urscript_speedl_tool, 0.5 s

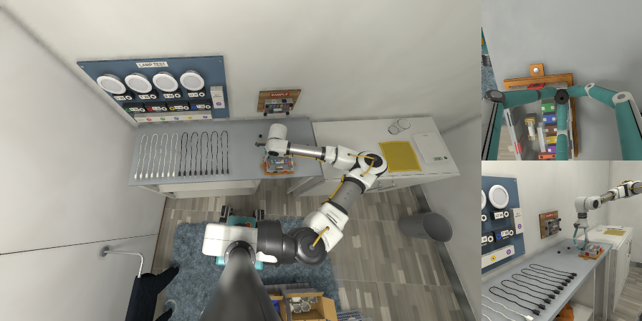R 165 988 382, 0 100 0, 54 0 84, 16, tips 0 -14 198, 12 7 199, -12 7 199. Base. Camera 1042, 0 94 34, 100 0 0

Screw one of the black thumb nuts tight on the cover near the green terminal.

speedl(in_tool([0.000, 0.000, 0.000, 0.00, 0.00, 0.93]), a=5)
rq_move(227)
set_thumb([0.000, -0.033, 0.010])
set_index([0.049, 0.023, 0.019])
set_middle([-0.042, 0.025, 0.018])
set_base([0.000, 0.000, 0.000])
